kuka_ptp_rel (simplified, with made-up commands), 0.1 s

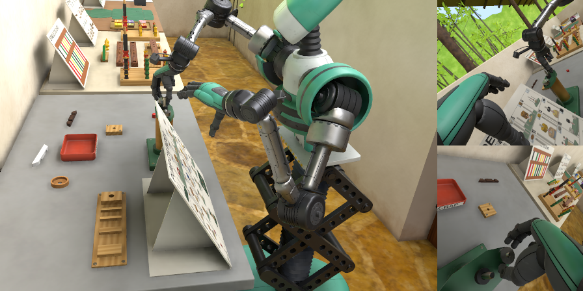R joints 130 37 -114 113 84 -101 131, 476 -167 1009, 0 2 -100, 47 -88 -2, 37, tips 14 21 124, 24 73 125, 6 73 125, -10 40 64, -22 40 58. L joints 30 27 25 129 92 -94 -20, 410 206 1117, 31 -52 -80, -41 69 -60, 96, tips 15 12 123, 21 -106 124, 4 -106 125, -13 -107 122, -28 -104 102. Torso joints 229. Base. Camera 584 1169 1536, -20 -86 -46, -98 19 7

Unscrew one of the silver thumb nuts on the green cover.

R: PTP_REL {A1 1.17, A2 -3.94, A3 -3.11, A4 -5.49, A5 7.53, A6 -1.17, A7 8.17}
R: GRIP(36.6)
R: SET_thumb({thumb_x 0.8, thumb_y 0.1, thumb_z 1.0})
L: PTP_REL {A1 0.07, A2 0.02, A3 -0.07, A4 -0.02, A5 -0.03, A6 0.02, A7 0.04}
